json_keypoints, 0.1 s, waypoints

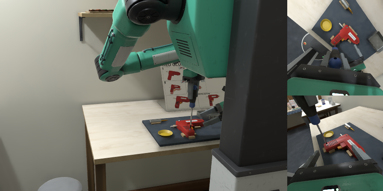R 411 -141 84, 30 83 -47, 94 -34 0, 110. L 395 -67 211, 2 -1 -100, 55 -83 2, 33. Base. Camera -686 461 562, 92 -26 -29, -27 -96 1
{"right": {"points": [375.6, -241.4, 140.7, 350.0, -119.6, 84.5, 472.4, -163.3, 84.5]}, "left": {"points": [392.5, -65.5, 330.6, 409.4, -88.8, 211.2, 380.5, -44.9, 210.1]}, "base": [0.0, 0.0, 0.000]}

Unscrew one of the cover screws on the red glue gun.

{"right": {"points": [374.1, -240.8, 140.8, 349.5, -119.2, 83.8, 471.8, -163.3, 85.3]}, "left": {"points": [394.1, -65.6, 331.6, 394.2, -76.4, 211.6, 396.0, -56.2, 211.5]}, "base": [-0.1, -0.1, 0.000]}
